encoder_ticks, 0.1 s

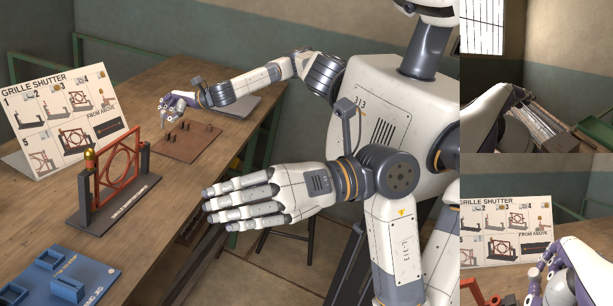R joints 111 123 -132 126 4 -56 132, 371 -596 217, 65 -7 -76, 10 -98 18, 7, tips 18 31 107, 18 61 109, 7 45 63, -10 42 56, -22 41 51. L joints 38 20 -13 135 18 -86 65, 552 127 471, 57 -58 -58, -82 -38 -42, 96, tips 15 12 123, 21 -106 124, 4 -106 125, -13 -107 122, -28 -104 102. Torso joints 845. Camera 818 504 811, -48 -72 -51, -87 48 14
3306,3446,547,3483,2092,1407,3547,7,18,31,107,18,61,109,7,45,63,-10,42,56,-22,41,51,2477,2272,1896,3585,2258,1065,2788,96,15,12,123,21,-106,124,4,-106,125,-13,-107,122,-28,-104,102,845

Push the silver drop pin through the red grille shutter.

3335,3384,539,3437,2185,1464,3575,0,18,37,104,20,51,104,7,45,63,-11,42,56,-21,40,52,2477,2272,1897,3585,2259,1065,2788,96,15,12,123,21,-106,124,4,-106,125,-13,-107,122,-28,-104,102,845
